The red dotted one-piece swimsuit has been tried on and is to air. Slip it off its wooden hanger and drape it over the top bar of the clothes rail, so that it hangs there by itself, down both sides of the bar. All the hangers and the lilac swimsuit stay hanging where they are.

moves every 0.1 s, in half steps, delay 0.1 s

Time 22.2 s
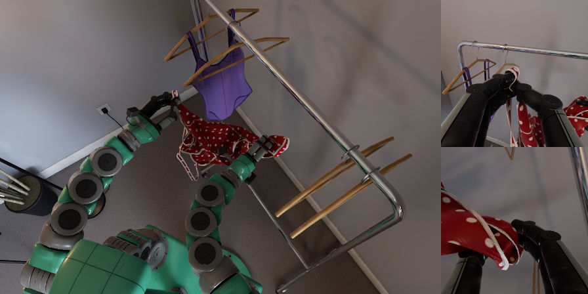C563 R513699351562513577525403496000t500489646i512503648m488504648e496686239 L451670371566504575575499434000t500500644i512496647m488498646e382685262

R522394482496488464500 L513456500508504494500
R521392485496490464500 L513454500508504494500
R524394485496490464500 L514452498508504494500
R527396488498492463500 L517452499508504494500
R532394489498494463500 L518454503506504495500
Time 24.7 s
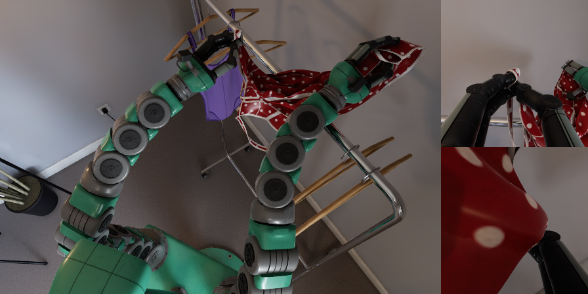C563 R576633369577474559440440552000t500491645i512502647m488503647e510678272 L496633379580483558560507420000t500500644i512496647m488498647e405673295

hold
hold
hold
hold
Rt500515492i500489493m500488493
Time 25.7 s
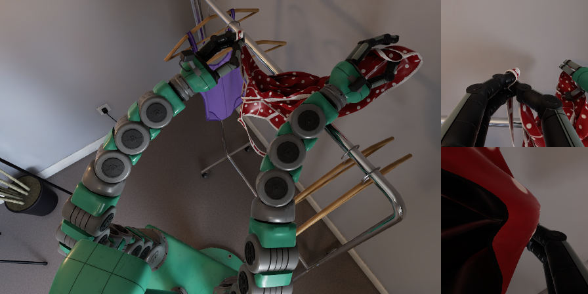C563 R576633369577474559440440552019t500473648i512509647m488510647e510678272 L496633379580483558560507420000t500500644i512496647m488498647e405673295

Rt500477499i500513502m500513502
Rt500483499i500514501m500513501
Rt500488499i500514501m500513500
Rt500491499i500513500m500513500
Rt500492499i500513499m500513499
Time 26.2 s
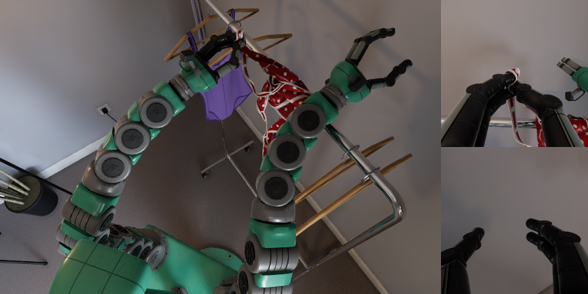C563 R576633369577474559440440552070t500442648i512529649m488529649e510678272 L496633379580483558560507420000t500500644i512496647m488498647e405673295

Rt500493500i500513499m500513499
Rt500494499i500513498m500513498
Rt500494499i500511498m500510498
Rt500493498i500507499
Rt500494499m500503500
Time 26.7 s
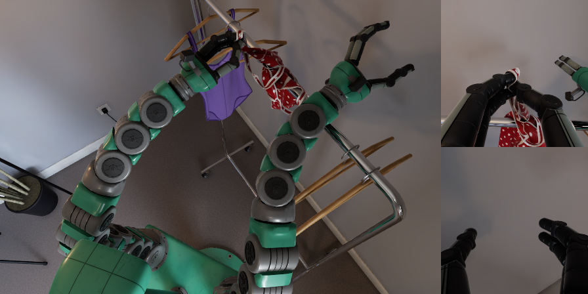C563 R576633369577474559440440552096t500433647i512546647m488546647e510678272 L496633379580483558560507420000t500500644i512496647m488498647e405673295

Rt500494499
Rt500495499
Rt500494498
Rt500493497
hold
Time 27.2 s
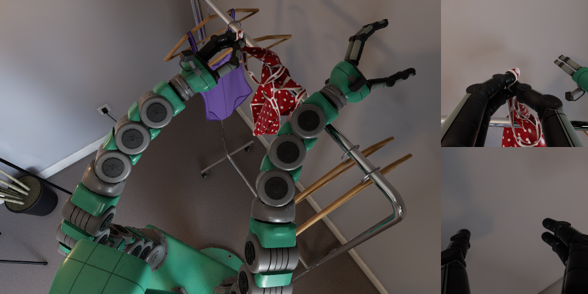C563 R576633370577474559440440552110t500422645i512549647m488549647e510678272 L496633379580482558560507420000t500500644i512496647m488498647e405673295

hold
hold
Rt500501500
Rt500501500
hold
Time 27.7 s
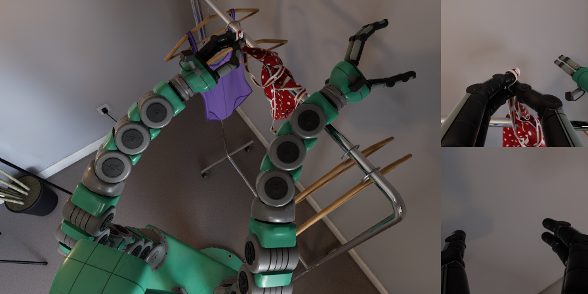C563 R576633369577474559440440552113t500419643i512549647m488549647e510678272 L496633379580482558560507420000t500500644i512496647m488498647e405673295

hold
hold
hold
hold
hold
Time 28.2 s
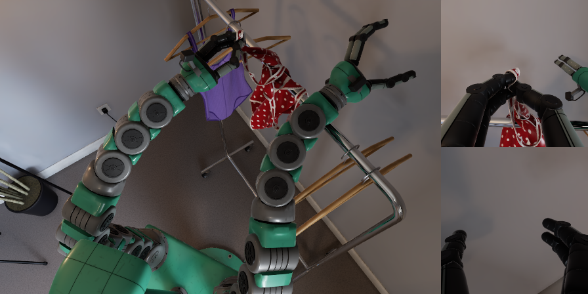C563 R576633369577474559440440552113t500419643i512549647m488549647e510678272 L496633379580482558560507420000t500500644i512496647m488498647e405673295

hold
hold
hold
hold
hold
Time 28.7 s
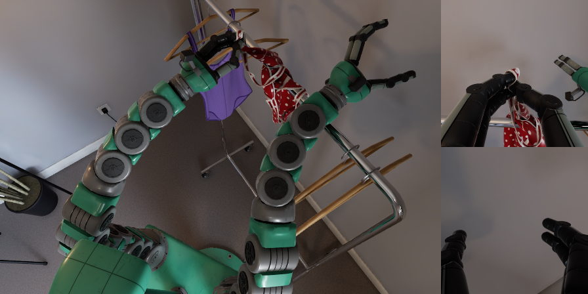C563 R576633369577474559440440552113t500419643i512549647m488549647e510678272 L496633379580483558560507420000t500500644i512496647m488498647e405673295

hold
hold
hold
hold
hold
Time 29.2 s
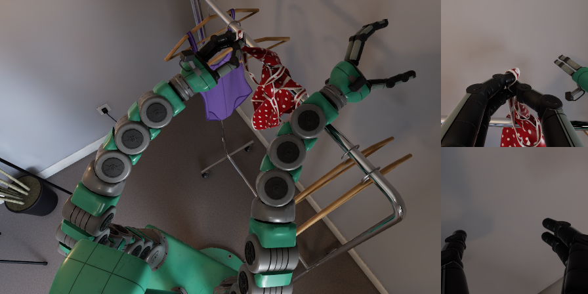C563 R576633369577474559440440552113t500419643i512549647m488549647e510678272 L496633379580483558560507420000t500500644i512496647m488498647e405673295

hold
hold
hold
hold
hold
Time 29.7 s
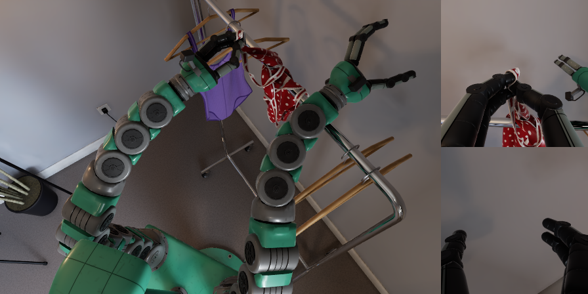C563 R576633369577474559440440552113t500419643i512549647m488549647e510678272 L496633379580482558560507420000t500500644i512496647m488498647e405673295

hold
hold
hold
hold
hold
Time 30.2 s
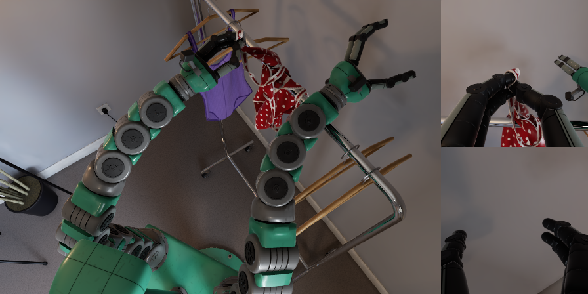C563 R576633370577474559440440552113t500419643i512549647m488549647e510678272 L496633379580482558560507420000t500500644i512496647m488498647e405673295

hold
hold
hold
hold
hold
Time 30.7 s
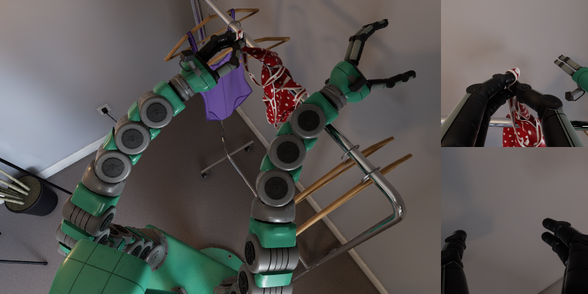C563 R576633369577474559440440552113t500419643i512549647m488549647e510678272 L496633379580482558560507420000t500500644i512496647m488498647e405673295

hold
hold
hold
hold
hold
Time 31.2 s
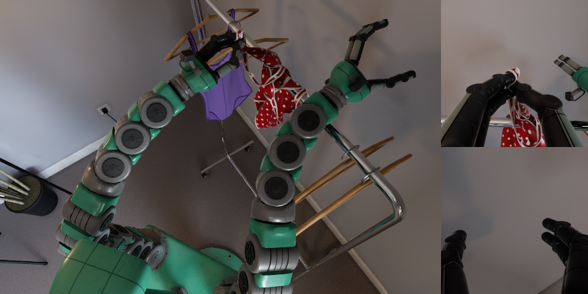C563 R576633369577474559440440552113t500419643i512549647m488549647e510678272 L496633379580483558560507420000t500500644i512496647m488498647e405673295

hold
hold
hold
hold
hold
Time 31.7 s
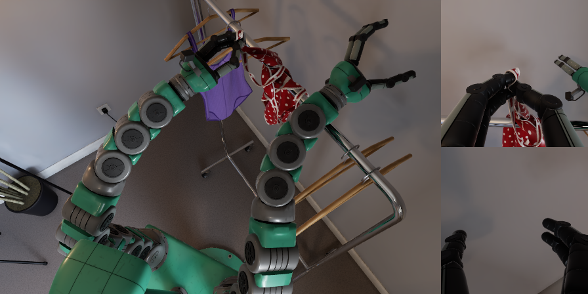C563 R576633369577474559440440552113t500419643i512549647m488549647e510678272 L496633379580482558560507420000t500500644i512496647m488498647e405673295

hold
hold
hold
hold
hold
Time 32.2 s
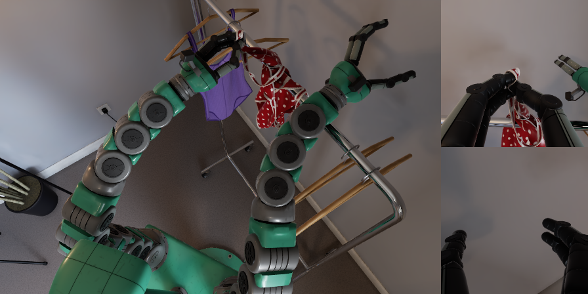C563 R576633369577474559440440552113t500419643i512549647m488549647e510678272 L496633379580482558560507420000t500500644i512496647m488498647e405673295

hold
hold
hold
hold
hold
